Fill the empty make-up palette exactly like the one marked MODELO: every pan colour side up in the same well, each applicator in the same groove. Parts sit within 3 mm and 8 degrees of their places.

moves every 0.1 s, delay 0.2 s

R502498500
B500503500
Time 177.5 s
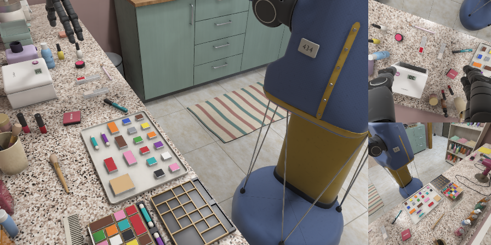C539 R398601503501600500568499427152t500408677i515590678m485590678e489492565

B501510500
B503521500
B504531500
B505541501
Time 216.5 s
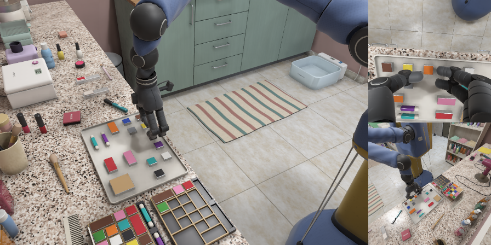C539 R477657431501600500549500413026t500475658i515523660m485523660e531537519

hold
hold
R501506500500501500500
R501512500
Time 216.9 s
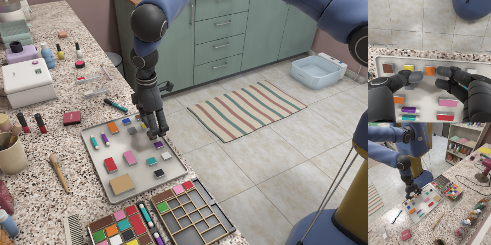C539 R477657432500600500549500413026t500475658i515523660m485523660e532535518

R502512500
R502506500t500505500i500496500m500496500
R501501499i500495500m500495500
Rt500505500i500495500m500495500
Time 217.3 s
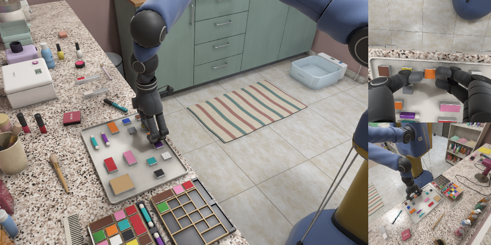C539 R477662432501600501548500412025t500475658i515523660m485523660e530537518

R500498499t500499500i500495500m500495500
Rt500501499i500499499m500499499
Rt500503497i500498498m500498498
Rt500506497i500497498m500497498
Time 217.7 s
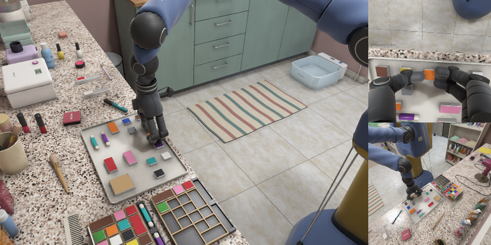C539 R477662431501600500548500412019t500478659i515519660m485519660e530537517

R502497500
R502491498t500506497i500495498m500495498
R503484494
R506479484501500500500t500507497
R509479474502500499500
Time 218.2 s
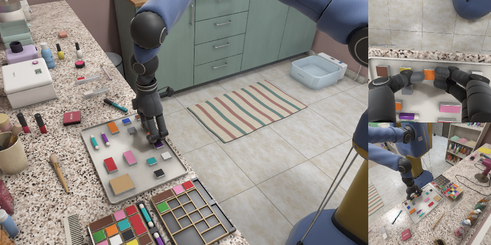C539 R477660431500600500548500412019t500478658i515519660m485519660e531535517

R512483462503500499500
R515488453
R516494450502500499500
R516496450502499499500
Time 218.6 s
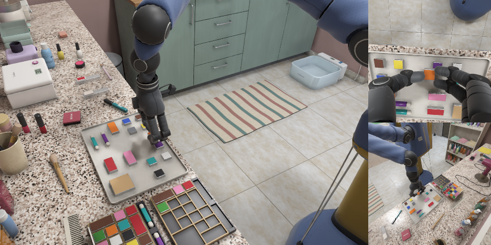C539 R481653418501600504548503412018t500478659i515519660m485519660e526523502

R516498450
R516498450501500499500
R516498451501500499500
R516498451501500499500
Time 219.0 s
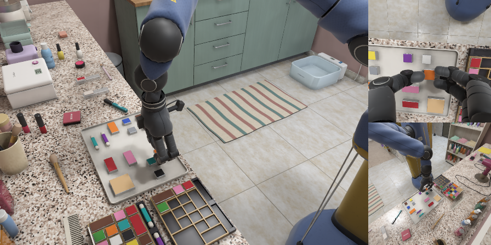C539 R487653397502600508548506413018t500478659i515519660m485519660e519514478

R515500453501500499500
R513502457501500499500
R511505465501500499500
R510507473501500499500
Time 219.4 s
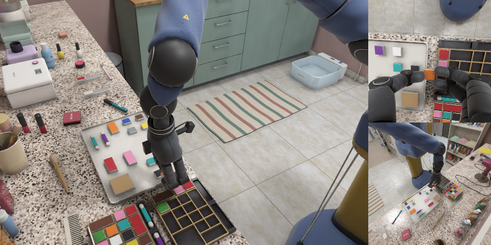C539 R494653376503599511548508413018t500478659i515519660m485519660e516509455

R506507483
R504505490500500500500
R502503496
R502501498
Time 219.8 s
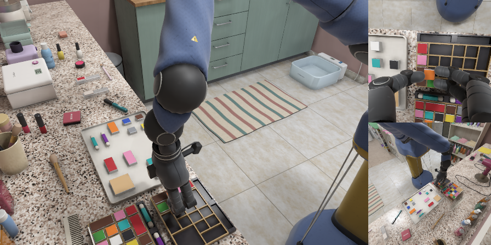C539 R497657366504599513549509413018t500478659i515519660m485519660e514510444

R501500499
hold
hold
hold
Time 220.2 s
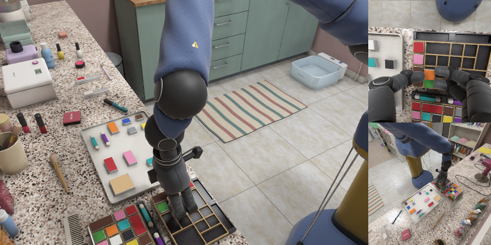C539 R497658365504599513549509413018t500478659i515519660m485519660e514510443

hold
R502500500
R502502501
R501503501
R501503500500500501500
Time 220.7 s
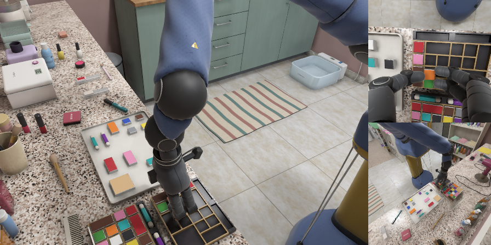C539 R497658365504599513549509413018t500478659i515519660m485519660e514511443

R501503499
R501501498
R501500499499500500500
R502501500495500501500
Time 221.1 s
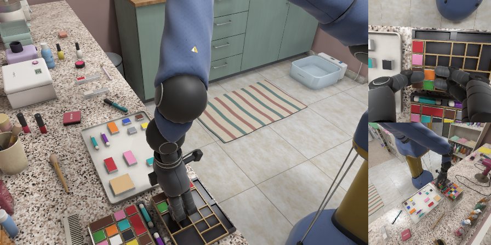C539 R497660365504599513548510413018t500478659i515519660m485519660e513511443

R502501502493500502500
R501500503492500503500
R502499501494500502500
R502498500497500501500
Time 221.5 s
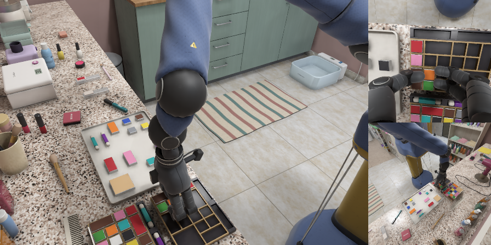C539 R497661365501600505548503413018t500478659i515519660m485519660e513514452

hold
hold
hold
R501499500t500503498i500497499m500497499
